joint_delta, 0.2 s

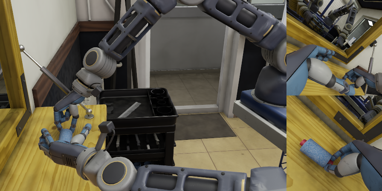R joints 16 53 4 83 54 11 -50, 859 -234 26, 4 21 -98, 98 -19 0, 4, tips 13 29 104, 13 52 105, 5 38 53, -8 36 47. L joints 31 99 82 71 17 22 -21, 865 -88 110, -14 -99 2, -99 14 7, 81, tips 12 10 103, 18 -89 104, 4 -89 105, -11 -90 102. Torso joints 558. Camera 876 499 457, -29 -86 -42, -95 32 0

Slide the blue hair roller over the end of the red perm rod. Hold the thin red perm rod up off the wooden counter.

R508508513499501490491497t499500500i500499500m500500500r500500500 L499500500500500500500500t500500501i500500500m500500500r500500499
